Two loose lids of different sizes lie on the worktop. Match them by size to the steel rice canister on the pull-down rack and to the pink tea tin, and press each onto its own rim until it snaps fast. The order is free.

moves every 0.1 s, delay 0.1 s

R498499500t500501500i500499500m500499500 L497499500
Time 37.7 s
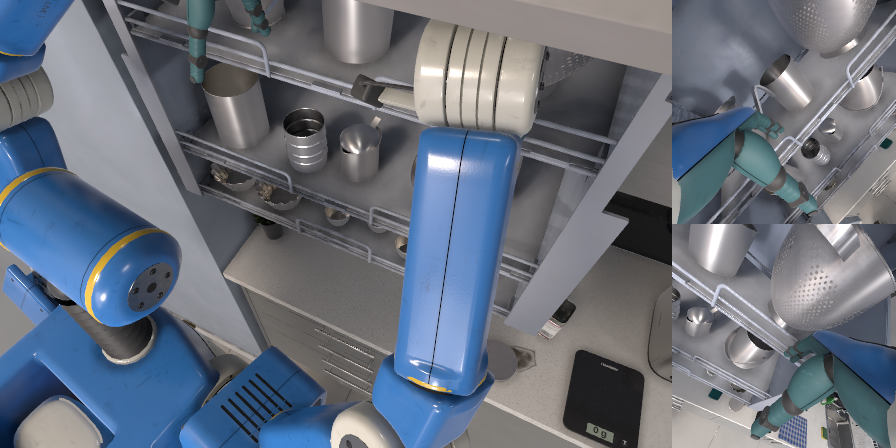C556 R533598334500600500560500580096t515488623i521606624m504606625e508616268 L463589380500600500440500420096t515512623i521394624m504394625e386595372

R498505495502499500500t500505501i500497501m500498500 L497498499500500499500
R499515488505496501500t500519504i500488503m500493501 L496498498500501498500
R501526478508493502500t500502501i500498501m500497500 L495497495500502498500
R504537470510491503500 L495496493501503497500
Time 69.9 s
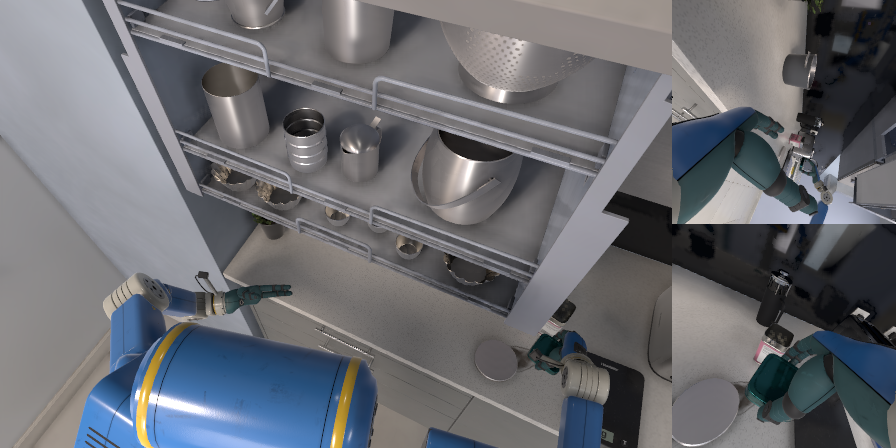C556 R615779345482597518569500572075t515503625i521593626m504593625e580743240 L446780389582449475444433451096t515513623i522394624m504393625e388716352

R499499499
hold
hold
L500499499
L501499499
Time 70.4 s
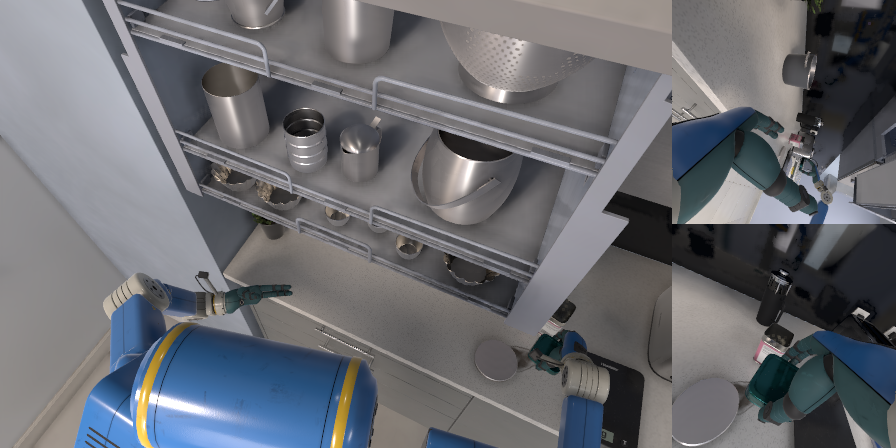C556 R615779345482597518569500572075t514503625i521592626m504593625e580743240 L446780389582449475443434451096t515513623i522394624m504393625e388716352

hold
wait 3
Rt504543493
hold
hold
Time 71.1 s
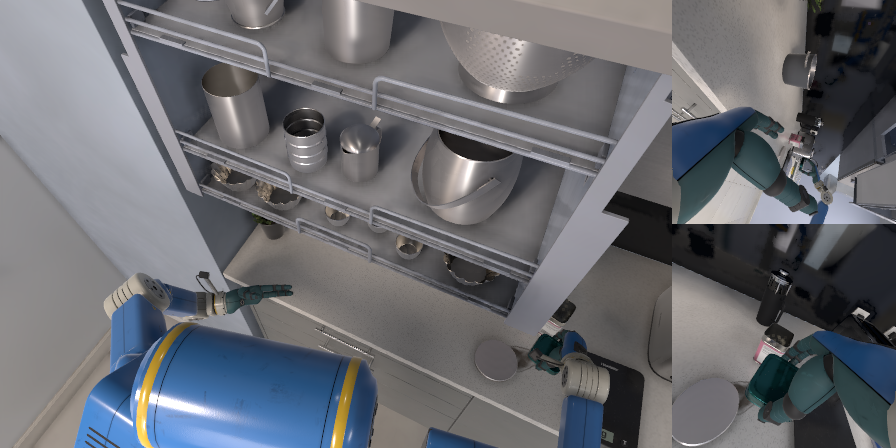C556 R615779345481597518569500572075t514503625i521592626m504593625e580743240 L446780389582449475443434451096t515513623i522394624m504393625e388716352

hold
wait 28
Rt505542493
hold
hold
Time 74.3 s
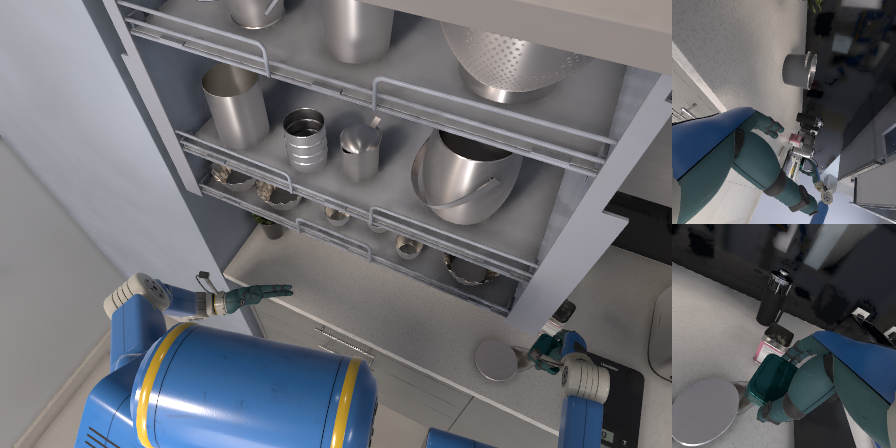C556 R615779345481597518569500572075t517503625i521593626m504593625e580743240 L446780389582449475443434451096t515513623i522394624m504393625e388716352

hold
hold
Rt501542493i499471498
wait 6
Rt500542493
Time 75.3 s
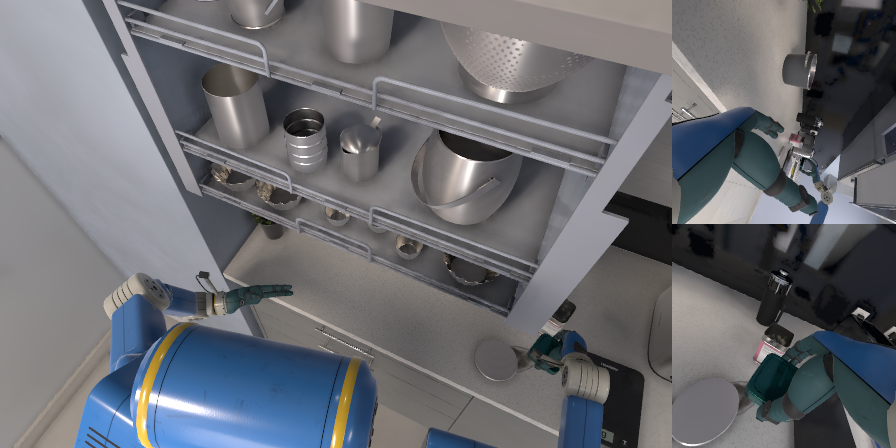C556 R615779345481597518569500572075t517503625i520593626m504593625e580743240 L446780389582449475443434451096t515513623i522394624m504393625e388716352

hold
hold
hold
hold
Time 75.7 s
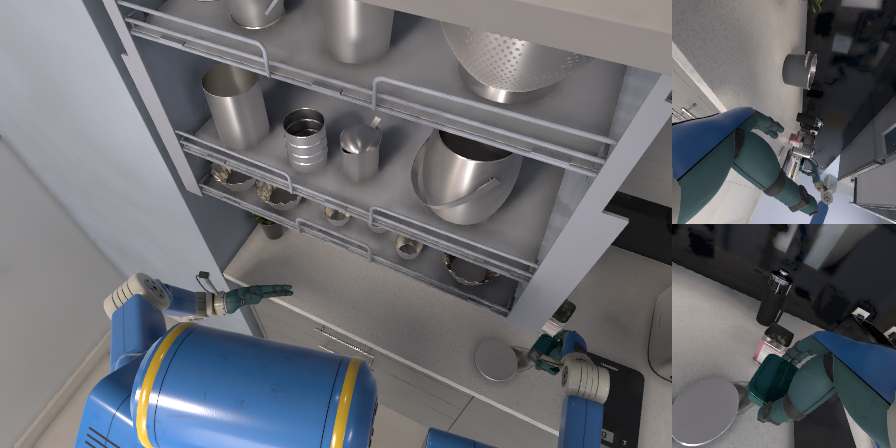C556 R615779345481597518569500572075t514503625i520592626m504593625e580743240 L446780389582449475443434451096t515513623i522394624m504393625e388716352

hold
hold
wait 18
R500499500
R505500507501500500500
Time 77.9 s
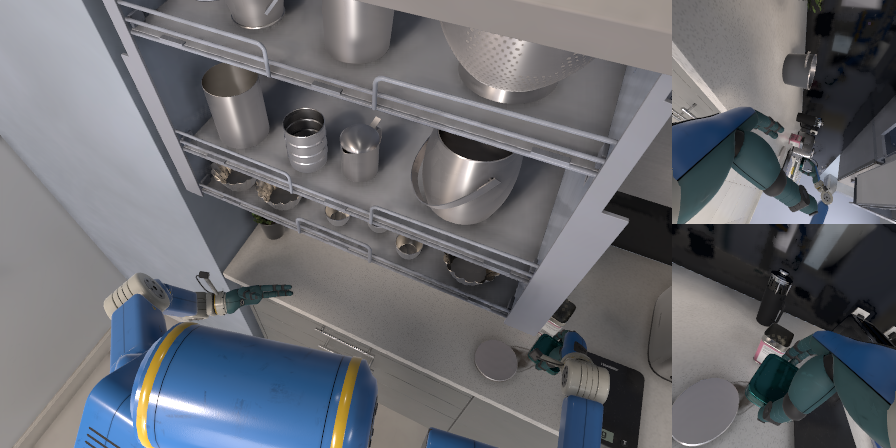C556 R615779345481597518569500572075t514503625i520592626m504593625e580743240 L446780389582449475443434451096t515513623i522394624m504393625e388716352

R510500516503500500500
R517501526504500500500
R521503532504500501500
R523503535505500501500
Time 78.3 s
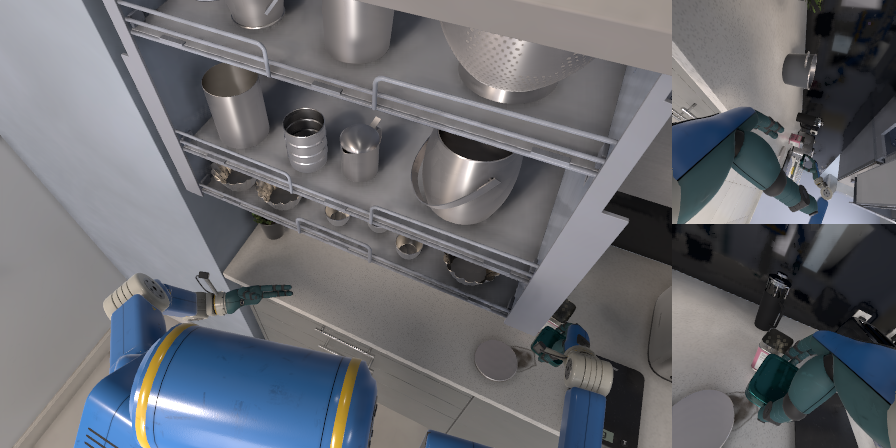C556 R621780353481596522569497572075t514503625i520592626m504593625e582743250 L446780389582449475443434451096t515513623i522394624m504393625e388716352

R522503535505500500500
R520502530504500500500
R516501524504500500500
R511500517
